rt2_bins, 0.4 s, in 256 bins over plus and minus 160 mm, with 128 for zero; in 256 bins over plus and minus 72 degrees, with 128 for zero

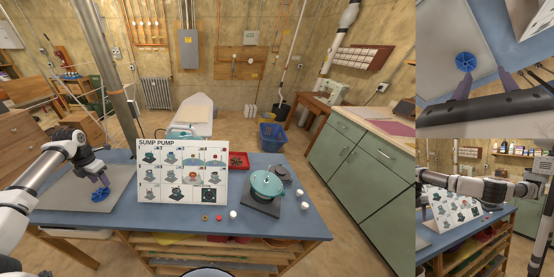R 640 456 136, 0 -2 -100, -30 -95 2, 58. Base. Camera 258 -1 628, 82 -1 -57, -1 -100 0

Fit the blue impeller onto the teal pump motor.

0 142 174 93 128 128 119 120 128 128 128
